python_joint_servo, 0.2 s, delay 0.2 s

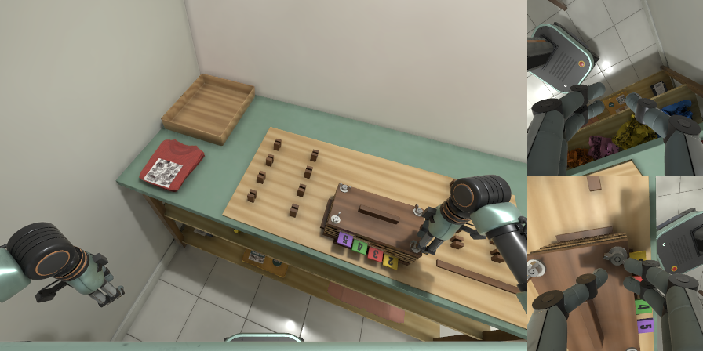R joints -5 43 103 43 -94 -144, 395 -426 967, -1 0 -100, -88 47 1, 17, tips 0 -17 145, 12 18 146, -12 17 146. L joints -35 65 131 49 -77 -105, 273 362 988, 0 0 -100, 79 61 0, 23, tips 0 21 146, 12 -19 147, -12 -20 147. Torso joints 890. Base. Head 0 54. Camera 126 0 1641, 58 0 -81, 0 -100 0
right.servo_j([-0.090, 0.743, 1.791, 0.747, -1.646, -2.507])
right.gripper.move(0.017)
right.move_thumb(0.000, -0.017, 0.145)
right.move_index(0.012, 0.018, 0.146)
right.move_middle(-0.012, 0.017, 0.146)
left.servo_j([-0.618, 1.133, 2.278, 0.860, -1.352, -1.837])
left.gripper.move(0.023)
left.move_thumb(0.000, 0.021, 0.146)
left.move_index(0.012, -0.019, 0.147)
left.move_middle(-0.012, -0.020, 0.147)
torso.move(0.890)
base.move(0.000, 0.000, 0.000)
head.move(0.000, 0.949)

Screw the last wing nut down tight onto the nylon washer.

right.servo_j([-0.094, 0.744, 1.791, 0.745, -1.641, -2.495])
right.gripper.move(0.019)
right.move_thumb(0.000, -0.018, 0.145)
right.move_middle(-0.012, 0.018, 0.147)
left.servo_j([-0.617, 1.131, 2.277, 0.860, -1.354, -1.839])
